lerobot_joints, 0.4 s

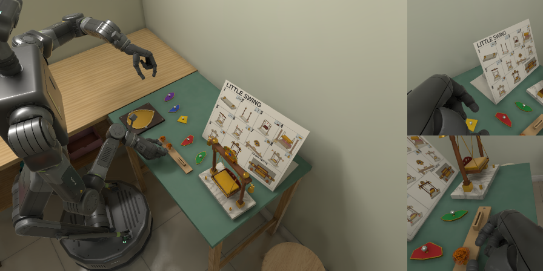R joints 3 11 -52 106 130 89 -38, 402 -84 44, 74 20 -64, 26 -96 0, 11, tips 17 29 107, 18 66 108, 6 44 74, -10 40 66, -21 39 60. L joints 65 56 -58 130 60 -65 81, 417 95 314, -1 -57 -82, -100 3 -1, 16, tips 15 -25 125, 15 -69 125, 6 -43 74, -10 -40 66, -22 -39 59. Torso joints 353. Base. Camera 257 -896 1110, 24 59 -77, 92 -38 0
{"right_j1.pos": 3.2, "right_j2.pos": 10.6, "right_j3.pos": -52.2, "right_j4.pos": 105.6, "right_j5.pos": 130.3, "right_j6.pos": 88.5, "right_j7.pos": -37.7, "right_grip.pos": 11, "right_thumb_x.pos": 17.1, "right_thumb_y.pos": 28.6, "right_thumb_z.pos": 106.7, "right_index_x.pos": 17.5, "right_index_y.pos": 65.5, "right_index_z.pos": 107.8, "right_middle_x.pos": 6.4, "right_middle_y.pos": 43.7, "right_middle_z.pos": 74.1, "right_ring_x.pos": -10.0, "right_ring_y.pos": 40.1, "right_ring_z.pos": 66.1, "right_little_x.pos": -21.2, "right_little_y.pos": 39.4, "right_little_z.pos": 59.8, "left_j1.pos": 64.7, "left_j2.pos": 55.7, "left_j3.pos": -57.6, "left_j4.pos": 130.0, "left_j5.pos": 60.1, "left_j6.pos": -64.7, "left_j7.pos": 81.5, "left_grip.pos": 17, "left_thumb_x.pos": 15.1, "left_thumb_y.pos": -24.7, "left_thumb_z.pos": 124.5, "left_index_x.pos": 15.0, "left_index_y.pos": -69.3, "left_index_z.pos": 125.4, "left_middle_x.pos": 6.5, "left_middle_y.pos": -43.2, "left_middle_z.pos": 74.2, "left_ring_x.pos": -9.8, "left_ring_y.pos": -40.3, "left_ring_z.pos": 65.9, "left_little_x.pos": -21.6, "left_little_y.pos": -39.1, "left_little_z.pos": 59.0, "t1.pos": 353.5, "forward.pos": 0.0, "left.pos": 0.0, "turn_left.pos": 0.0}

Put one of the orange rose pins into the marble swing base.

{"right_j1.pos": 6.2, "right_j2.pos": 8.3, "right_j3.pos": -51.0, "right_j4.pos": 97.2, "right_j5.pos": 131.3, "right_j6.pos": 84.2, "right_j7.pos": -35.0, "right_grip.pos": 11, "right_thumb_x.pos": 17.2, "right_thumb_y.pos": 28.5, "right_thumb_z.pos": 106.7, "right_index_x.pos": 17.0, "right_index_y.pos": 65.4, "right_index_z.pos": 108.0, "right_middle_x.pos": 6.4, "right_middle_y.pos": 43.4, "right_middle_z.pos": 73.9, "right_ring_x.pos": -10.0, "right_ring_y.pos": 40.1, "right_ring_z.pos": 65.3, "right_little_x.pos": -21.0, "right_little_y.pos": 39.4, "right_little_z.pos": 59.9, "left_j1.pos": 64.7, "left_j2.pos": 55.7, "left_j3.pos": -57.6, "left_j4.pos": 130.0, "left_j5.pos": 60.1, "left_j6.pos": -64.7, "left_j7.pos": 81.5, "left_grip.pos": 17, "left_thumb_x.pos": 15.0, "left_thumb_y.pos": -24.4, "left_thumb_z.pos": 124.5, "left_index_x.pos": 14.7, "left_index_y.pos": -69.6, "left_index_z.pos": 125.1, "left_middle_x.pos": 6.4, "left_middle_y.pos": -43.3, "left_middle_z.pos": 74.4, "left_ring_x.pos": -9.8, "left_ring_y.pos": -40.4, "left_ring_z.pos": 66.0, "left_little_x.pos": -21.3, "left_little_y.pos": -39.0, "left_little_z.pos": 58.7, "t1.pos": 353.5, "forward.pos": 0.1, "left.pos": -0.1, "turn_left.pos": 0.0}
